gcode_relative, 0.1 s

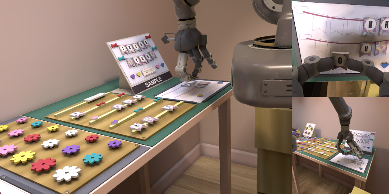R 313 -347 50, -3 -8 -100, -34 -94 8, 22, tips 0 -24 158, 30 121 160, 0 21 160, -30 122 160. Camera 151 700 321, 29 -91 -30, -96 -28 -9

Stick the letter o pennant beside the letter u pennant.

G91 G1 X-2.5 Y-9.9 Z-9.5 A-0.6 B0.4 C0.4 S6.5
M100 (index) 0.0 0.8 -1.6
M100 (ring) 0.0 -0.1 1.1
